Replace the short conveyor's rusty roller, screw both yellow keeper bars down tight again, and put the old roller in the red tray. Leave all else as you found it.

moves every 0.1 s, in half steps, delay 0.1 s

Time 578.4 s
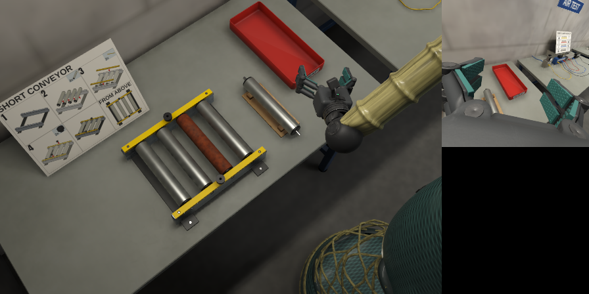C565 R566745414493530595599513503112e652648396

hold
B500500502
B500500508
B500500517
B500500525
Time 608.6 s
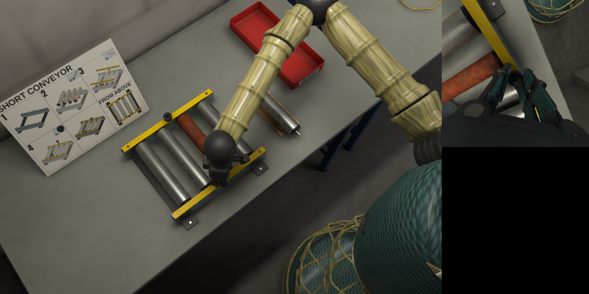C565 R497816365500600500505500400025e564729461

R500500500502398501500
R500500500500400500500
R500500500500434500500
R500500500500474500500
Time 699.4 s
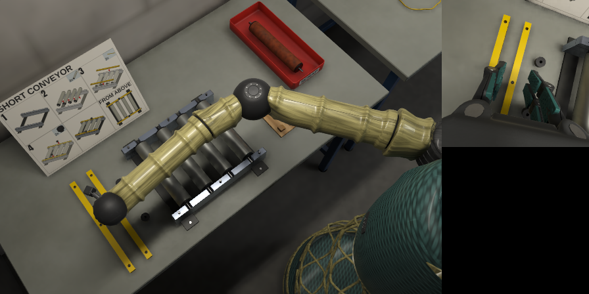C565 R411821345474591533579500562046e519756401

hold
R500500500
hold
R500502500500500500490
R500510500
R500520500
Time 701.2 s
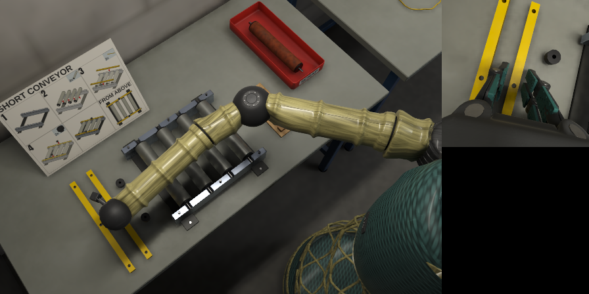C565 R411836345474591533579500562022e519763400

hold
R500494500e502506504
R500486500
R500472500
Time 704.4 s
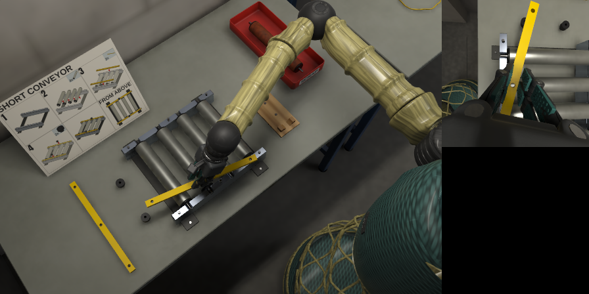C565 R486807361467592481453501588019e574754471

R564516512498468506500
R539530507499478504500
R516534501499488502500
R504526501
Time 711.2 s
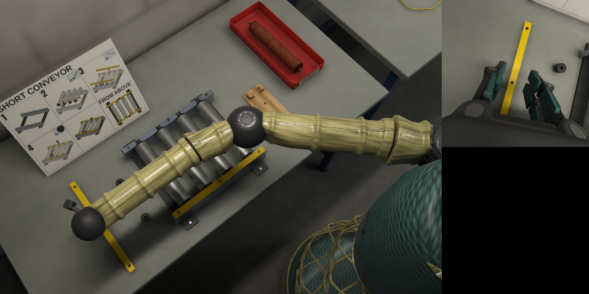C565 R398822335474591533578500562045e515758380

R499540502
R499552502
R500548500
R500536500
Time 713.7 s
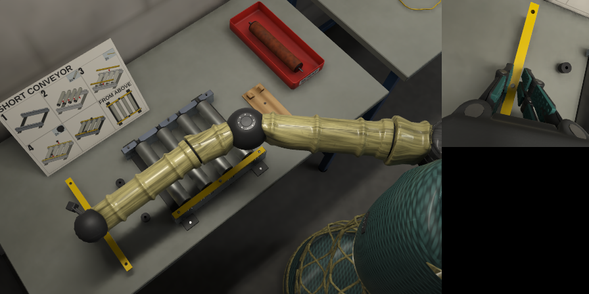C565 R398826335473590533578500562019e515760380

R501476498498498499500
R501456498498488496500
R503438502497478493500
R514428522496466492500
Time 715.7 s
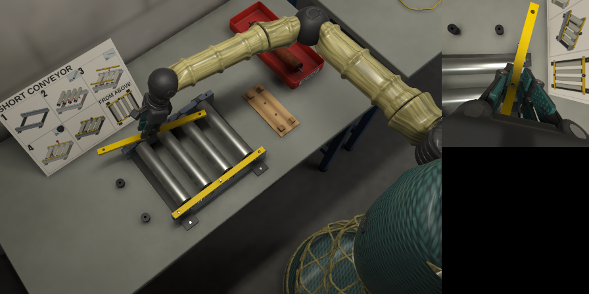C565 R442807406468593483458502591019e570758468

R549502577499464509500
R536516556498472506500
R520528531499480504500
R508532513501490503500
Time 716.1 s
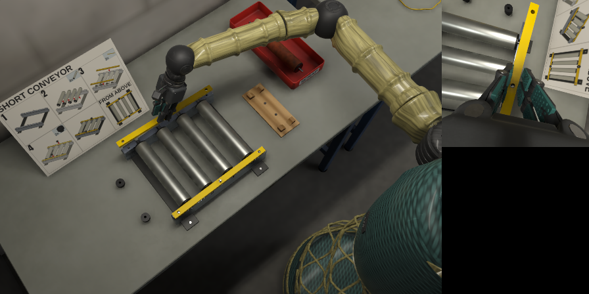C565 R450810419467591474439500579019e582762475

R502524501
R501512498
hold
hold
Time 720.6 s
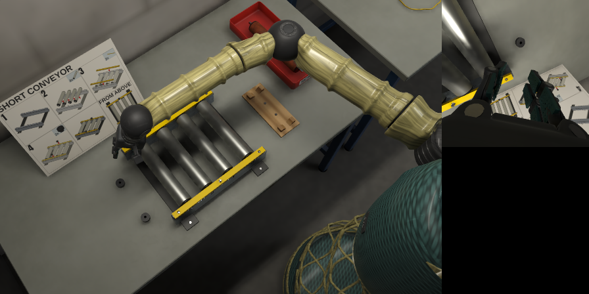C565 R420806379473596505405474486046e537749435

R461564447504442466500
R483578469502450472500
R493568485499460480500
R499546497499476487500
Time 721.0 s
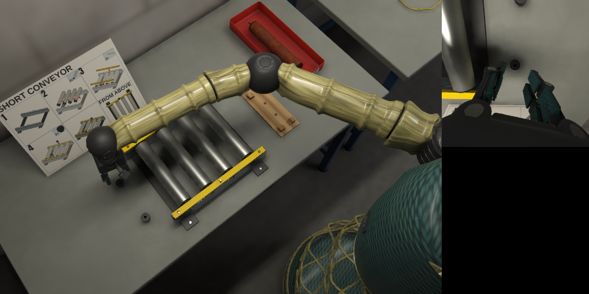C565 R413820369495600501414496449046e526755416

R501530498500486493500
R500512500
hold
hold
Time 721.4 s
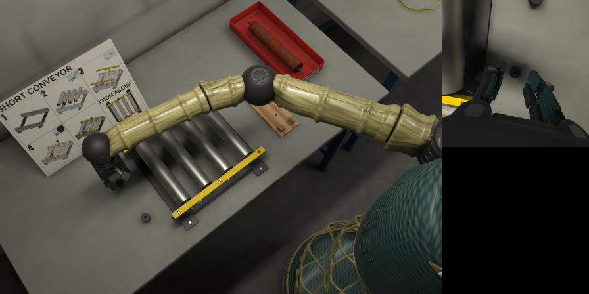C565 R413825368500600500419500441046e524758413

hold
hold
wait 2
R502500501
hold
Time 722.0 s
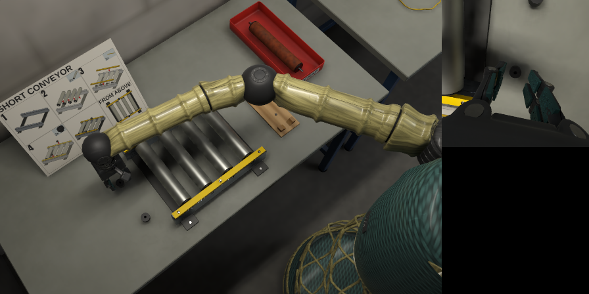C565 R413825368500600500419500441046e525757414

hold
R500500500
hold
R500500500500500500493
R500506500
R500516500e500516500
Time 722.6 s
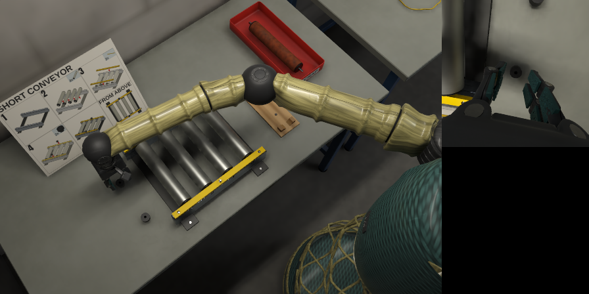C565 R413825369500600500419500441039e525758414

R500530500
R500536500
R499530502
R500528500
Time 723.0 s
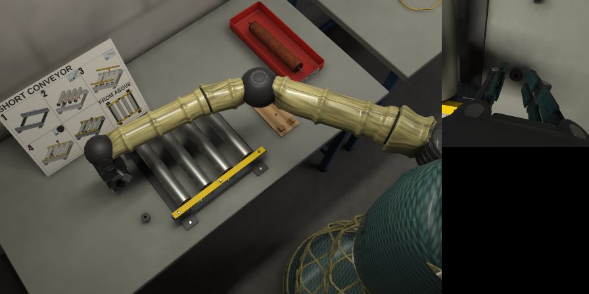C565 R413832369500600500419500441039e525762413

R500520500
R500514500
R500508500
hold
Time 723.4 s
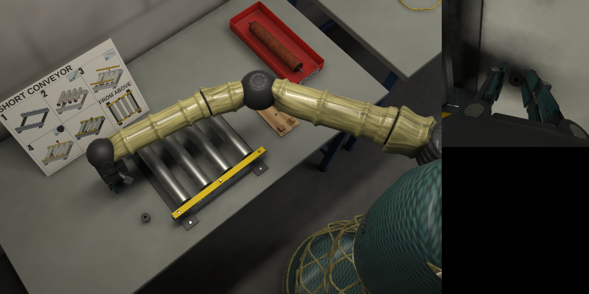C565 R413836369500600500419500441039e525764413

hold
R501498498500500500461
hold
R500500500
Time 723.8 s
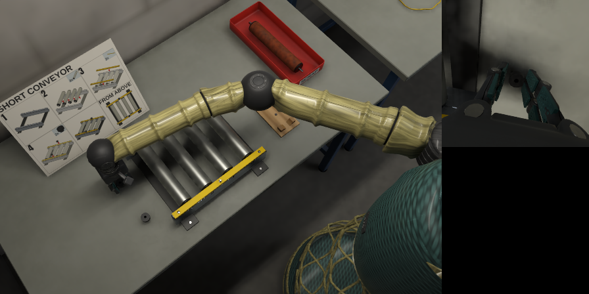C565 R413836369500600500419500441027e525764413

hold
R500500500
R500492500
R500482500
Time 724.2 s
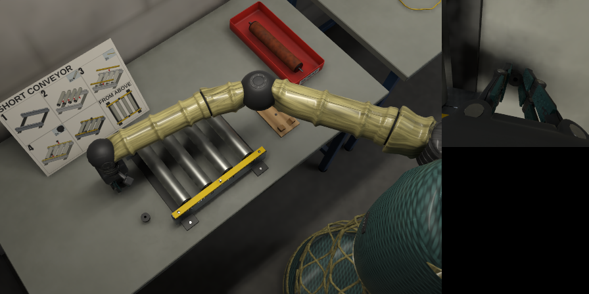C565 R413836369500600500419500441024e525764413

R500470500
R501462498
R501466498
R501476498
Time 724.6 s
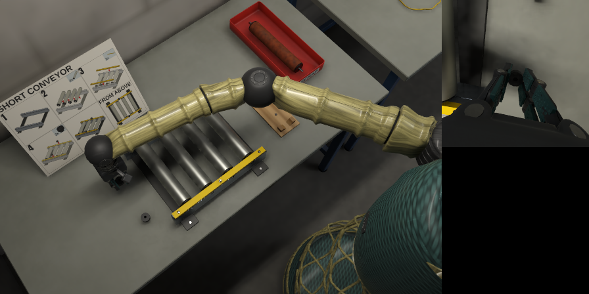C565 R413829369500600500419500441024e525760414

R500488500
hold
hold
hold
R501488498
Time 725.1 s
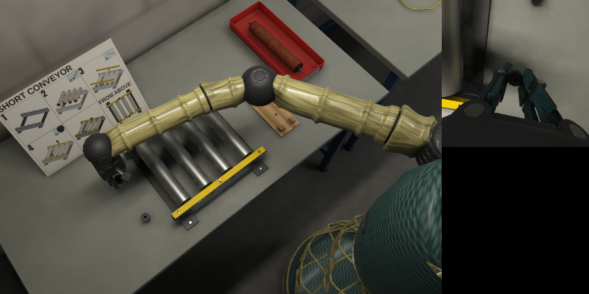C565 R413827369500600500419500441024e525759414

R501474498501496503500
R500452500502488508500
R502436504503480517500
R510422517506468526500
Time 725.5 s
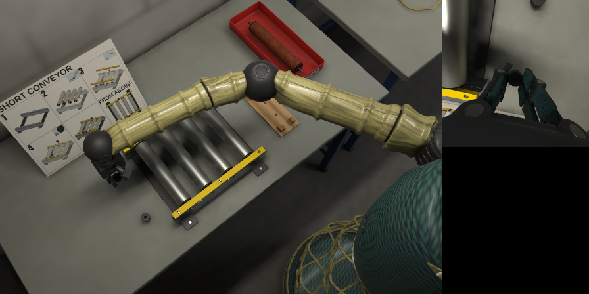C565 R413818369493600501424496435024e527754419

R524418536512460532500e553458592
R541438560515458532500e573472613
R556466577516458530500
R561482585516462523500
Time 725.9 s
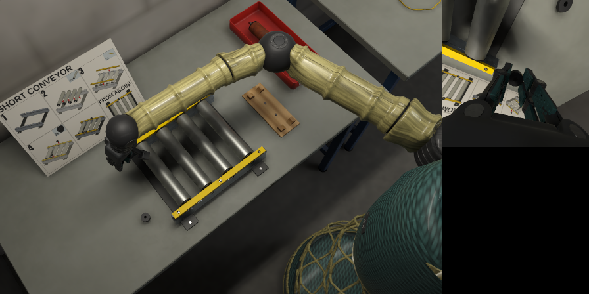C565 R421805381468595506450489414024e542746442

R565496586515464513500
R562496586512466501500e579496576
R564502587511466488500e566502560
R565504588510464475500
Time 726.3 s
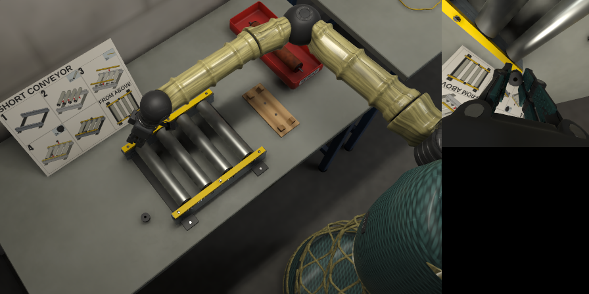C565 R435805400464593505475496403024e559746459

R565504586505464465500
R564510580501466460500
R557510573501468460500
R539522549498474467500
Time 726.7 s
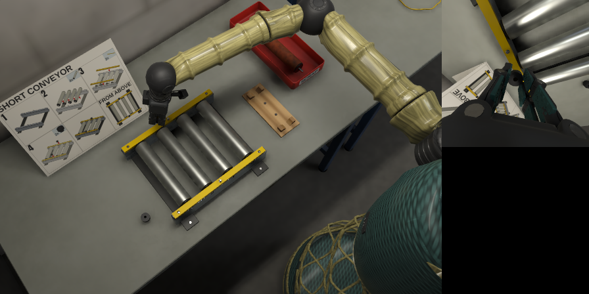C565 R449806418489599501502501400024e566743465

R522534527497482476500e492518494
R508534510500492486500e490524493
R502526501e493514495
R499512497
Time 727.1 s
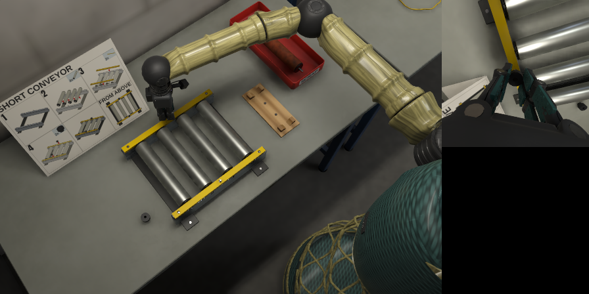C565 R452813422500600500510500400024e565747464

R501506498
hold
hold
hold
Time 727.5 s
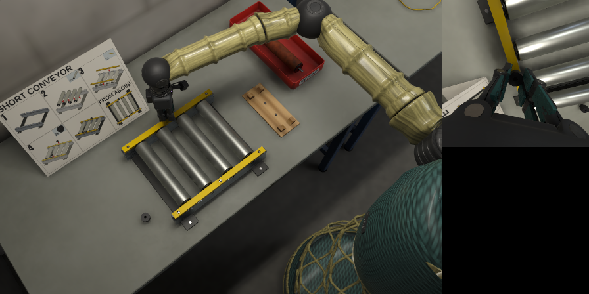C565 R452814422500600500510500400024e564747464

R499498497
hold
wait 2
R499498497
hold
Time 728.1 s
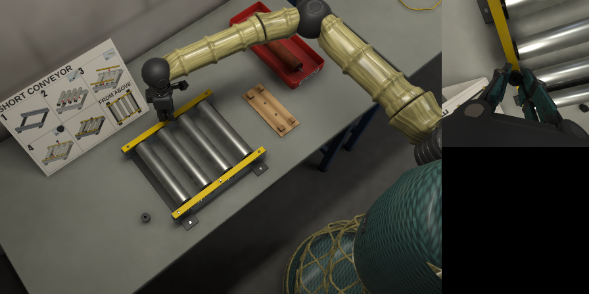C565 R452813421500600500510500400024e564747464

hold
R501500498
hold
R501502498
R502504501
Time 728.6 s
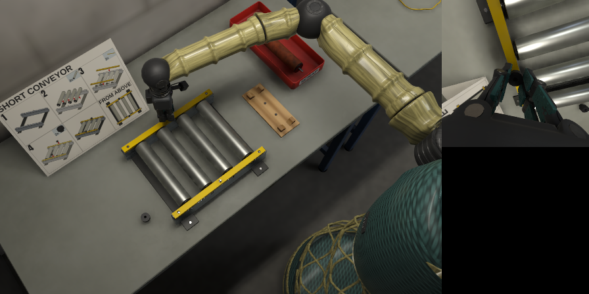C565 R452814421500600500510500400024e564747464

R502508501
R501508498
R501508498
R498508499
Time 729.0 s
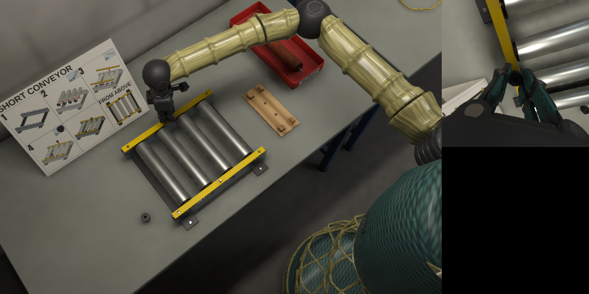C565 R452816421500600500510500400024e564748464

hold
R499504497
hold
hold
R501504498500542500500
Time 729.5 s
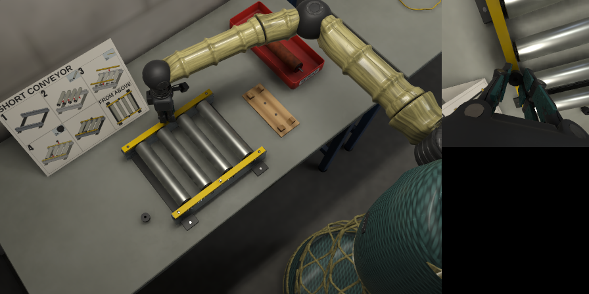C565 R452816421500600500509500400024e564748464

R501504498500584500500
R501504498498600499500e502502501
R499504497498600499500
R499504497498602499500
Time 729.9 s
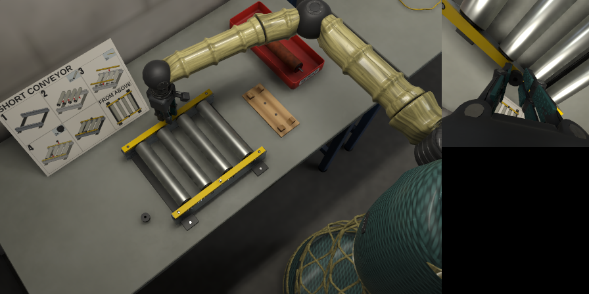C565 R452816421500600500445500417024e564747464

R499504497497604501500e503502502
R499504497498602499500
R501504498498602499500
R499504497497602501500e503502502
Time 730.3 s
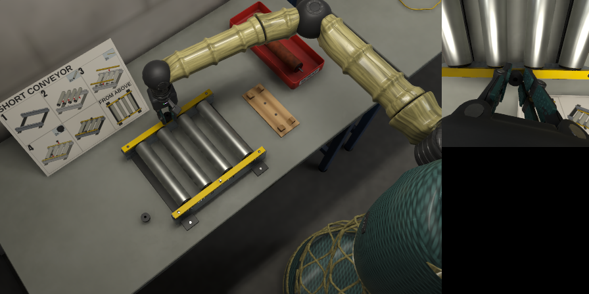C565 R452816421500600500402500479024e564746464

R499504497498602499500
R499504497498602499500
R499504497498602499500e502502501
R499504497498602499500
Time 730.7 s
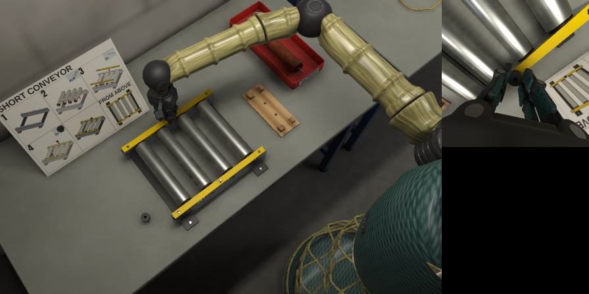C565 R452816421500600500415500553024e564746464

R499504497497602501500
R499504497498604499500e500504500
R499504497498604499500
R499504497498602499500
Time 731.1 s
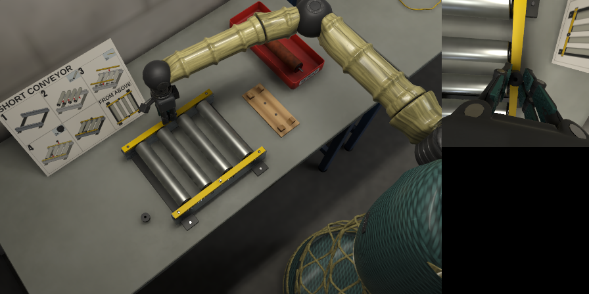C565 R452816421500600501475499597024e564745464

R499504497498602499500
R499504497497602501500
R499504497497602501500e503504502
R499504497497602501500
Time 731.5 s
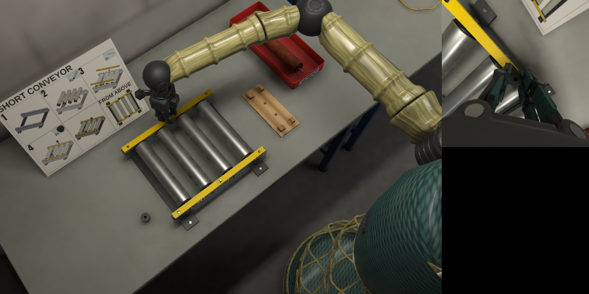C565 R452816421500600501549499587024e564744463

R499504497497604501500
R499504497497604501500
R499504497497602501500e502500501
R499504497497602501500
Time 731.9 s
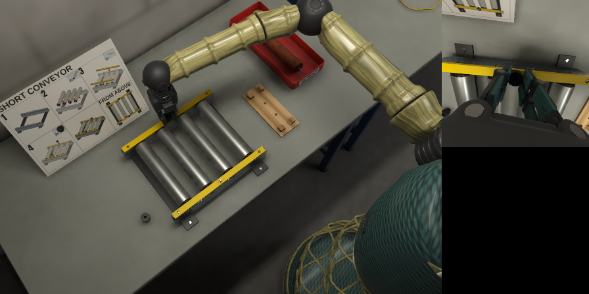C565 R452816421500600501596500528024e564743463

R499504497497602501500
R499504497497602501500e503500502
R499504497497602501500
R499504497498602499500
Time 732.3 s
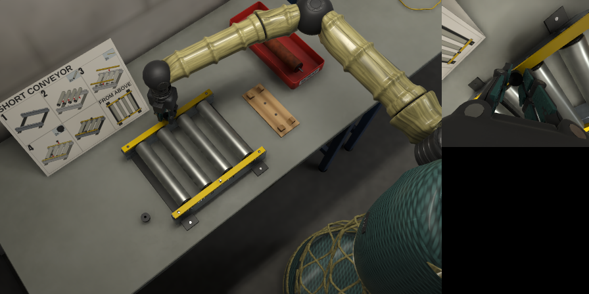C565 R452816421500600500589500454024e564742463

R499504497498594499500e498500499
R499504497498556499500
hold
hold
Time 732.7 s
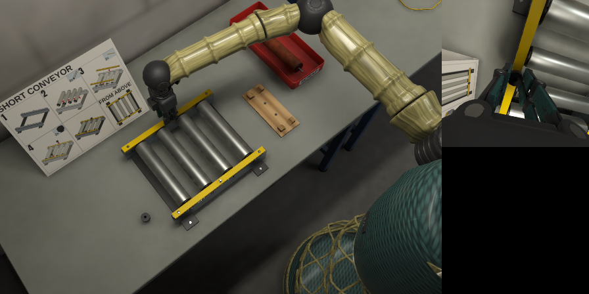C565 R452816421500600500561500421024e564741463

R498500499500500500500
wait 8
R499502497500458500514
R499504497500414500500
R499504497500398500500
